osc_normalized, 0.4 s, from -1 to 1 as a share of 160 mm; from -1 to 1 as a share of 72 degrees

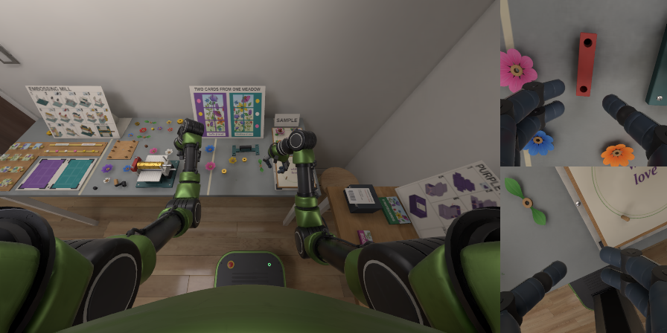R 524 -118 132, 1 0 -100, -39 -92 0, 32, tips 0 -25 145, 12 24 147, -12 24 146. L 618 313 70, 0 0 -100, 3 100 0, 36, tips 0 27 146, 12 -26 147, -12 -26 147. Base. Head 0 57. Camera 104 0 800, 54 0 -84, 0 -100 0

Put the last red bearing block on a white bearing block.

[0.000, 0.000, 0.000, 0.000, 0.000, 0.000, 0.50, 0.000, 0.000, 0.000, 0.000, 0.000, 0.000, 0.000, 0.000, 0.000, 0.000, 0.001, -0.170, 0.000, 0.000, 0.007, 0.43, 0.000, 0.000, 0.000, 0.000, 0.000, 0.000, 0.000, 0.000, 0.000, 0.000, 0.000, 0.000, 0.000, 0.000]
